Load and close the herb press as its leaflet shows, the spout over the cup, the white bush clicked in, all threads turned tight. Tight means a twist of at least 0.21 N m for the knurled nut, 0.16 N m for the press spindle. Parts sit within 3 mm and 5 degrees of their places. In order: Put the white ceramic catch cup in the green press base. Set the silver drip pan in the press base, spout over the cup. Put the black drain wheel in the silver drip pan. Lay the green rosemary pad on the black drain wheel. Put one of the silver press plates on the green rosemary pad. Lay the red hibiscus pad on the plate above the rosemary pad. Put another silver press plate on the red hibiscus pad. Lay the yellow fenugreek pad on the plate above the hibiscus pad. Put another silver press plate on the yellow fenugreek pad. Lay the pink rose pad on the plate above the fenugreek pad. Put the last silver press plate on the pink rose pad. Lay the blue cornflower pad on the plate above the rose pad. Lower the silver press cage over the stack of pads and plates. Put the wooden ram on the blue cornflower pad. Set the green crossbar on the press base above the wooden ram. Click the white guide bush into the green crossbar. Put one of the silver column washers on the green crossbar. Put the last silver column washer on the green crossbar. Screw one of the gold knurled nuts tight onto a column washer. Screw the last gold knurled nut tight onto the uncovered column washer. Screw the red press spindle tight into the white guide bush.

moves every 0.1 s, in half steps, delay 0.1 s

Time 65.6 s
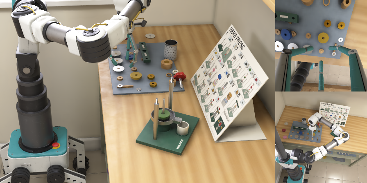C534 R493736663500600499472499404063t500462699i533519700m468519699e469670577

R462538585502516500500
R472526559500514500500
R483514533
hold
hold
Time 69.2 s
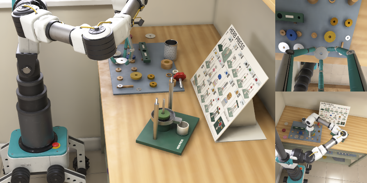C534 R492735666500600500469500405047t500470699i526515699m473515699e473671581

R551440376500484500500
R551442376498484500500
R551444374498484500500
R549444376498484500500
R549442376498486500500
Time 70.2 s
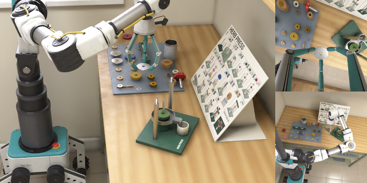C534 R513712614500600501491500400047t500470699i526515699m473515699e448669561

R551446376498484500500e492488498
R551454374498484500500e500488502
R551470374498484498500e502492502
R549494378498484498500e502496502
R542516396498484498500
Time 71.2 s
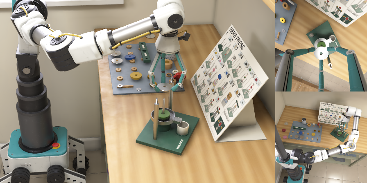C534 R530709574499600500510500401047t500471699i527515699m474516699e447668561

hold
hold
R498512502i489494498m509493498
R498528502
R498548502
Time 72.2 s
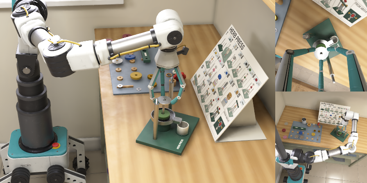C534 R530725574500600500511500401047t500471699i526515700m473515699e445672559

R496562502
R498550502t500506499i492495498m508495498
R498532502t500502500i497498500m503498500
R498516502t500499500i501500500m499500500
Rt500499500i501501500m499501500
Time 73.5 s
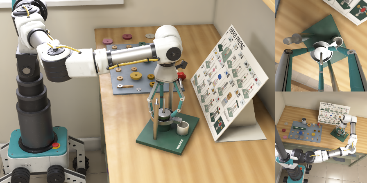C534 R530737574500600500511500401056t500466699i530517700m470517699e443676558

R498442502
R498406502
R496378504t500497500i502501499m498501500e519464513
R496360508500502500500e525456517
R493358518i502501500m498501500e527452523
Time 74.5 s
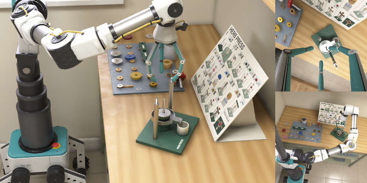C534 R527703588501600500508500400062t500463699i532519700m468518699e450666563

R470514645500508502500
R470524645500508500500
R468530645502508500500e535502521
R470534643502506500500e539500528
R470534643502506500500e541498532
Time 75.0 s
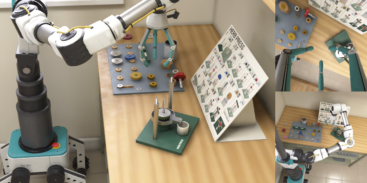C534 R522707617500600499502499400062t500463699i532519700m468518699e457666568

R470534643502506500500
R470534643502508500500
R468534643
R470536643502508500500
R470534643
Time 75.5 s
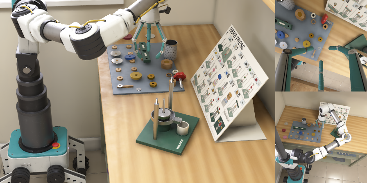C534 R517715646500600500498500400062t500463699i532519700m468518699e469665578

R470534643500508500500e563498575
R470534643500506500500e561496579
R470534643500508500500
R470536643502508500500
R470534643502508500500
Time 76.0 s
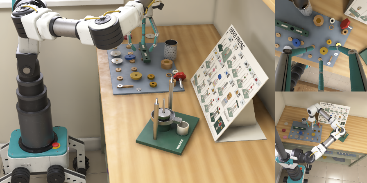C534 R512722672500600499493499400062t500463699i532519700m468518699e480664592

R470536643502506500500
R470534643502506500500
R470534643500506500500e541504614
R470534641500508500500
R470536643
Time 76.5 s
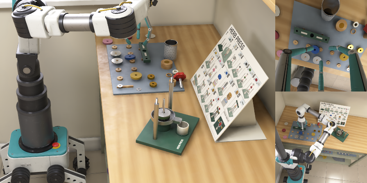C534 R507729701499600500488500401062t500463699i532519700m468518699e491665615

R470536643502506498500
R472536643502508498500
R470534641502508498500
R470536641502508498500
R470536641502506498500
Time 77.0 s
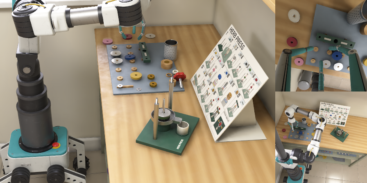C534 R502737730500600500483499401062t500463699i532519700m468518699e496667642

R472534637500506500500
R473530631500506500500
R475526611502508500500
R480520585502508498500
R488512552
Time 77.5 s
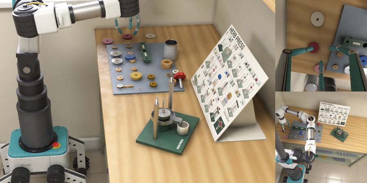C534 R497744757499600499478499402062t500463699i532519700m468518699e494671669

hold
hold
hold
hold
R498518502
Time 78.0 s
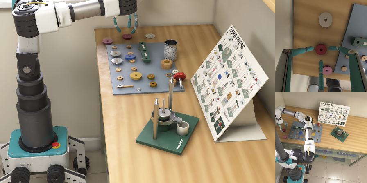C534 R495746764500600500476500403062t500463699i532519700m468518699e492672674

R500536502
R500550502
R500546500
R498532500500498500500
Rt500502500i497498500m502499500
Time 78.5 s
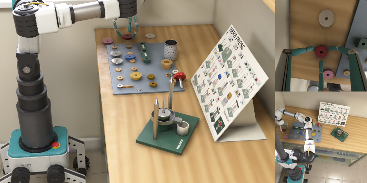C534 R496752764500600500476500403062t500463699i532519700m468518699e492676675

Rt500505500i495497500m504498500
hold
R498500502500502500500t500505500i495497500m504498500
Rt500505500i495497500m504497500
Rt500505500i495497500m504497500
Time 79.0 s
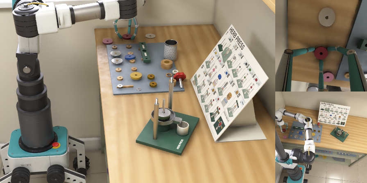C534 R496754764500600500477500403052t500468699i529516700m472516699e492677675

Rt500499500i495497500m500499500
Rt500502499i496498499m504498499
Rt500507498i491495497m510495497
R498486502t500510498i490494497m512494497
R498462502i490494497
R501436486500498500500
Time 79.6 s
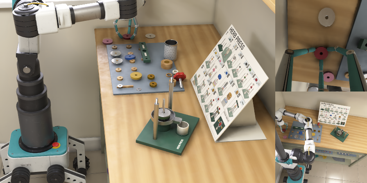C534 R496754764500600500476500403047t500471699i526515699m474515699e492677675

R506420460500496500500m510493498
R511422426500494500500
R516436397500494500500
R521452377500494500500
R524460367500494500500
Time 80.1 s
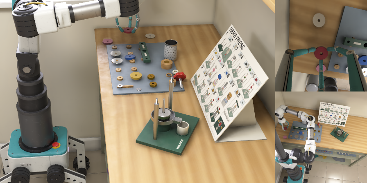C534 R497741754500600500479500402046t500471699i526515699m474515699e494670665

R524464363498494500500
R522464363498492500500
R522464365e493486372
R522464365498492502500e485486371
R522466365498494502500
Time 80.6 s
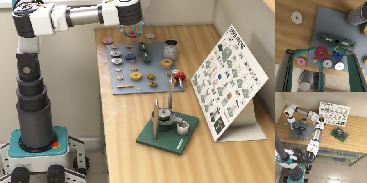C534 R503734726501600501483501401046t500471699i526515699m474515699e496666637

R522464365498494500500
R522464365498494500500
R524464365498492500500
R524466365
R524466365500492500500
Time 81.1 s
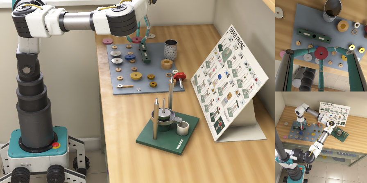C534 R507727698500600500488500401046t500471699i526515699m474515699e490665611

R522464365
R522464365498492500500e440498399
R522464365498494500500e438496407
R524464367498492500500e436496413
R522466365
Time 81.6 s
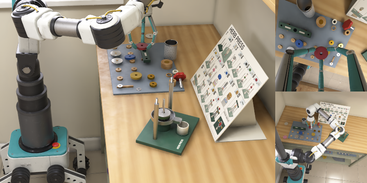C534 R513720670500600501493501400046t500471699i526515699m474515699e478665590

R524464365498494500500
R522464365498494500500
R522464365498492500500
R522464365498492500500
R522464365500492500500
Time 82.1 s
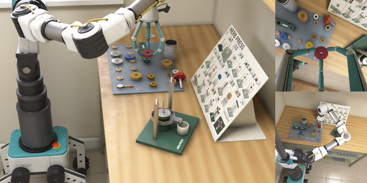C534 R518713642500600500498500400046t500471699i526515699m474515699e465665574

R524464365500494500500t500507499m510492497
R524464365498494500500
R524464365498494500500
R522466365498494500500e461496476
R522472365498494500500e463492478
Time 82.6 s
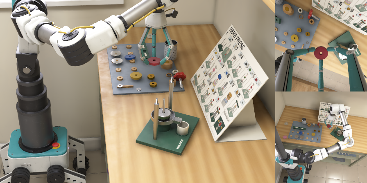C534 R523706614500600501503501400046t500470699i525515699m474514699e455667566

R522480363498492500500e469496481
R522492367498492500500
R521504371498492500500
R517518391498494498500
R511528416498494498500
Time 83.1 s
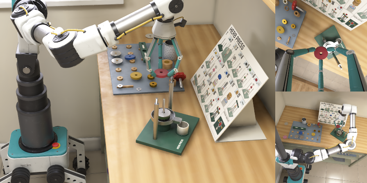C534 R528703586499600501508501400046t500470699i525515699m474514699e449666562

R506528446
R503518472498496500500t500509498i491495498m511494497
hold
hold
hold
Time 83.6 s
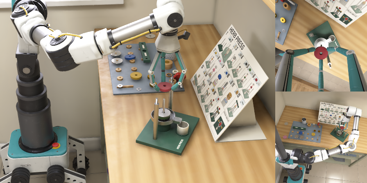C534 R530708574500600500511500401046t500471699i526515699m474515699e447668561

hold
R498510502
R498526502
R496546502
R496560502
R496568502
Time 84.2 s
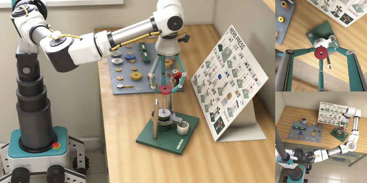C534 R530712574500600500511500401046t500471699i526515699m474515699e447669560

R496572502
R498572502
R498572502
R498562502
R496548504t500506499i493495499m508495498
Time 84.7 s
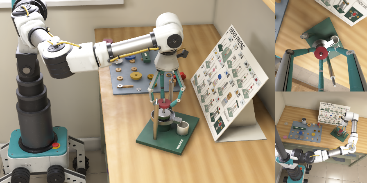C534 R530727573500600500511500401046t500471699i526515699m474515699e444674558

R496530502t500502500i498498500m503498500
Rt500499500i500501500m499500500
R498504502t500499500i501501500m499501500
Rt500498500m498501500
Rt500498500i502501500m498501500
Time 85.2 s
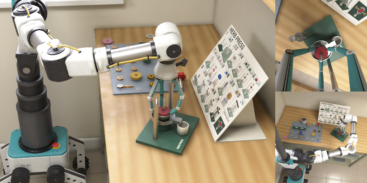C534 R530734573500600500511500401049t500469699i527516700m473516700e443676558

Rt500498500
hold
Rt500499500i501501500
R498482502t500499500
R498458502
R498424502
R498394504e514466509
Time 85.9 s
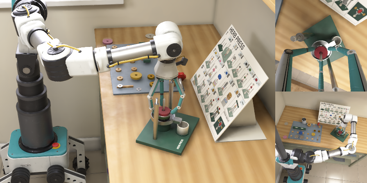C534 R530732573500600500511500401054t500466699i529517700m471517700e443675558

R496372506500502500500t500496500i504502500m496502500
R494360512500504500500
R482378537500508500500m497502500
R469412575500510500500
R458454606500512500500
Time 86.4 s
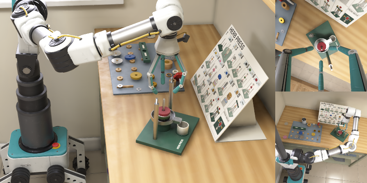C534 R529709575500600500509500400062t500462699i533519700m468518700e447668561

R451486626498512500500
R448508632500514500500
R446526634500514502500
R446538632502514502500e508510500
R448544632502514502500e514508507
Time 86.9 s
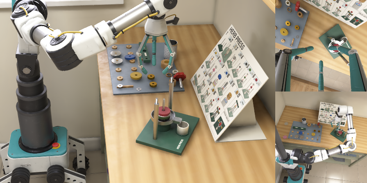C534 R520706602500600499499499400062t500462699i533519700m468519700e448668562

R449548630502514500500e518504509
R449548630502514500500
R449548630502514500500
R449548630502512500500
R449548630502512502500
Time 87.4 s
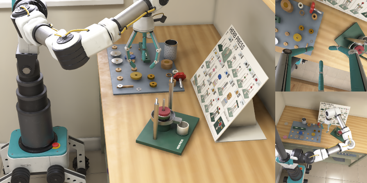C534 R510716628501600499489499401062t500462699i533519700m468519700e454668565

R449548628502514502500
R449548628502514500500e554500544
R449548628502514500500
R449548630500514500500
R449548630500514500500
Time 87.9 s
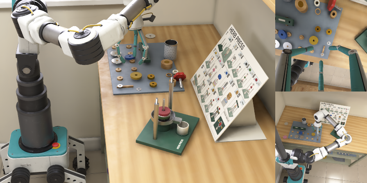C534 R501725651500600500481500402062t500462699i533519700m468519700e464668573

R449550630500514500500
R449548628502514500500e568506587
R449548626502514500500e564504589
R451546622502514500500
R455540608502512500500
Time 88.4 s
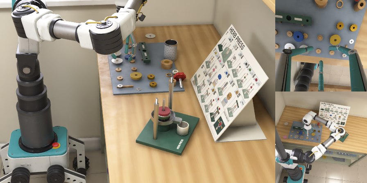C534 R491736678500600499471499404062t500462699i533519700m468519700e480669591

R464534589502512500500
R473522561502512500500
R485512535
hold
hold
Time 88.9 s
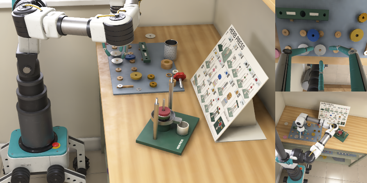C534 R485743694500600500463500407062t500462699i533519700m468519700e488670606

hold
hold
R496516502
R496536502
R496548502
R496546502
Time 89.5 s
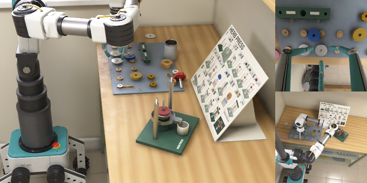C534 R485745695500600500463500407062t500462699i533519700m468519700e489672606

R498532502500498500500
Rt500502500i497498500m503499500
R498506502t500505500i495497500m504497500
Rm504497500
Rt500505500i495497500m504497500
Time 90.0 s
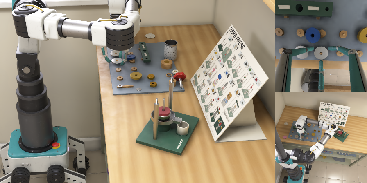C534 R485752695500600500464500407055t500466699i530517700m470517700e489675607

Rt500505500i495497500m505498500
Rt500505500i495497500m505498500
Rt500501500i497498499m503498499
Rt500505498i491495497m508495497
Rt500508498i488493497m511493497
R498484502i489494497
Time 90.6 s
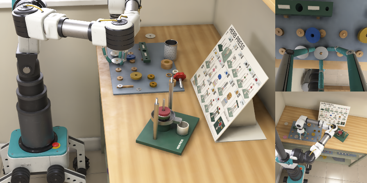C534 R485752695500600500464500407048t500469699i526515700m473515699e489675607

R498460502
R502434488
R511418466500496500500
R523418437500492500500
R534428407500488500500e448476410
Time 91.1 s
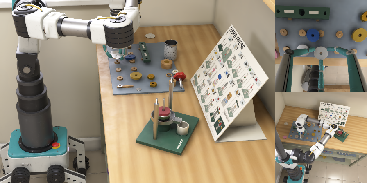C534 R485744693500600500464500407047t500470699i526515699m473515699e488672604

R539442387498486500500e436482397
R543448380498486500500
R543450378498486500500
R545452378500488500500
R545454376500488500500
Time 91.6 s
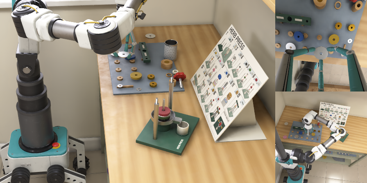C534 R494731671500600500473500404047t500470699i526515699m473515699e476668585

R545452376498486500500
R545452376498486500500
R545452376498486500500e430496441
R545452376498488498500e434500447
R543452376498488498500e440500455
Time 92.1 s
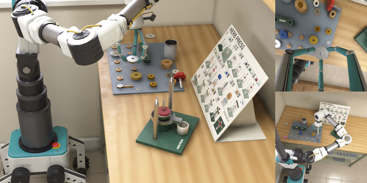C534 R504721643499600501483500402047t500470699i526515699m473515699e458668568

R543452378498486500500e449502464
R545452378498486500500
R545452376498486500500
R545452376500486498500
R543452376500486500500
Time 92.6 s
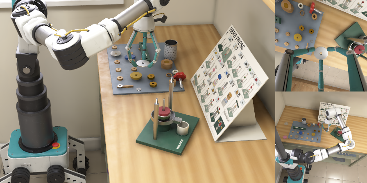C534 R513713620500600500491500400047t500470699i526515699m473515699e451668563

R543452376498488500500
R545456376498488500500i490493497m511495497
R547464374498488498500
R545482376498486498500e494492500
R541502382498486498500e498492500
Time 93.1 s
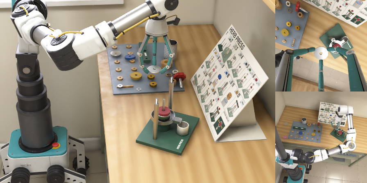C534 R524704591499600501501501400047t500470699i526514699m474515699e448667561

R534520401498486498500
R525534429498486498500
R514534459
R505522480498494500500
hold
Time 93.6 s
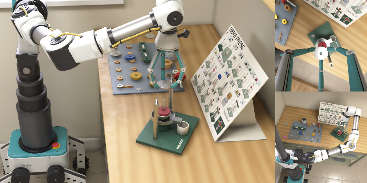C534 R530709574500600501510501400047t500470699i526514699m474515699e447668561

R498500502498498500500
hold
hold
hold
Ri489495497m510494497
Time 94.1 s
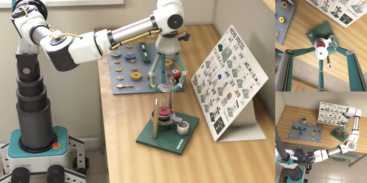C534 R530710574500600500511500401047t500470699i526514699m474515699e447668561

hold
hold
hold
R496514504
R496532504
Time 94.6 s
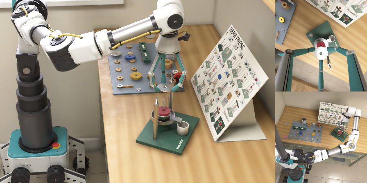C534 R530710574500600500511500401047t500470699i525515699m474515699e447668561

R496556502
R498572502
R498582502
R498582502
R498572502
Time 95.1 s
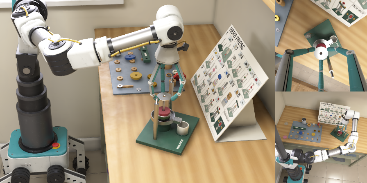C534 R530721574500600500511500401047t500470699i525515699m474515699e445672559

R496558502t500505499i493495498m508495498
R498538504t500502500i498498500m503498500
Rt500499500i501500500m499500500
R498506502t500499500i501501500m499501500
Rt500498500i501501500m499501500
